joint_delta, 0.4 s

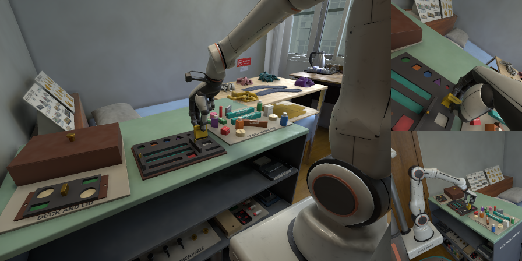R joints -1 2 117 -7 36 -8, 590 41 77, -12 5 -99, 99 -1 -12, 15, tips 22 48 176, 33 85 178, 9 85 178, -14 61 80, -31 59 72. Torso joints 413. Base. Camera -72 372 419, 81 -38 -44, -44 -90 -5

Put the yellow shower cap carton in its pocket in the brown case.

R507503502521492478486t501511497i499495498m500495498r500500500l501500500 B500500500
